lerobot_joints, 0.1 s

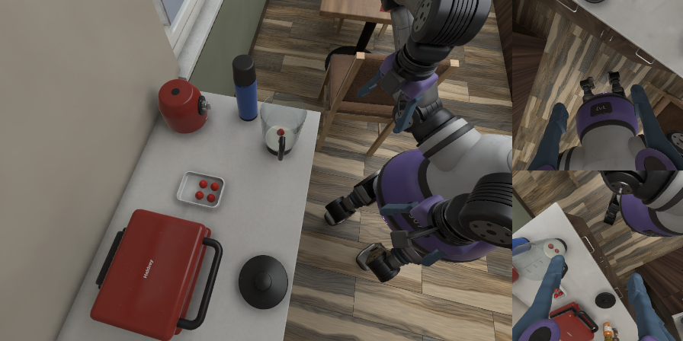R joints 3 134 47 108 -29 109 -132, 257 -275 1270, 0 0 -100, 0 100 0, 100. L joints 140 3 -99 76 -40 97 -108, 375 -38 1217, 0 0 -100, 0 -100 0, 100. Torso joints 183. Camera 658 -131 1725, -18 -34 -92, -85 52 -3
{"right_j1.pos": 3.1, "right_j2.pos": 133.6, "right_j3.pos": 46.9, "right_j4.pos": 107.9, "right_j5.pos": -28.8, "right_j6.pos": 109.1, "right_j7.pos": -132.1, "right_grip.pos": 100, "left_j1.pos": 139.8, "left_j2.pos": 3.3, "left_j3.pos": -98.9, "left_j4.pos": 76.1, "left_j5.pos": -40.4, "left_j6.pos": 97.2, "left_j7.pos": -107.9, "left_grip.pos": 100, "t1.pos": 182.7}

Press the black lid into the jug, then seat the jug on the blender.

{"right_j1.pos": 3.1, "right_j2.pos": 133.4, "right_j3.pos": 46.8, "right_j4.pos": 108.2, "right_j5.pos": -28.9, "right_j6.pos": 108.9, "right_j7.pos": -132.0, "right_grip.pos": 100, "left_j1.pos": 139.7, "left_j2.pos": 3.3, "left_j3.pos": -99.1, "left_j4.pos": 76.4, "left_j5.pos": -40.5, "left_j6.pos": 96.9, "left_j7.pos": -107.8, "left_grip.pos": 100, "t1.pos": 183.7}
